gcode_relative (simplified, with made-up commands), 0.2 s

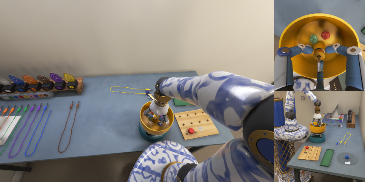R 306 164 174, 0 0 -100, 41 -91 0, 38, tips 0 -27 132, 24 11 132, -21 16 132. Base. Head 19 52. Camera 11 175 753, 58 20 -79, 32 -95 0

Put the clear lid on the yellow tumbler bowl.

G91 G1 X-0.1 Y0.1 Z1.8 A0.0 B0.0 C0.0 S38.2
M100 (index) -0.8 0.1 -0.9
